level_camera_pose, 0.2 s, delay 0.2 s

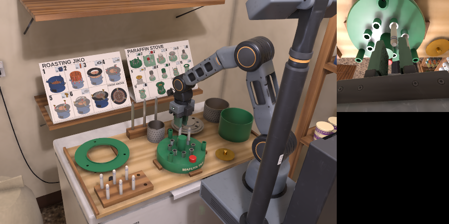R 91 751 1168, 0 100 1, 76 -1 66, 20. Base. Camera 925, 3 52 86, 100 -5 0
R523688542500600501576499566020 B500500500

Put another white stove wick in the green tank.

R513687526500600501575499566028
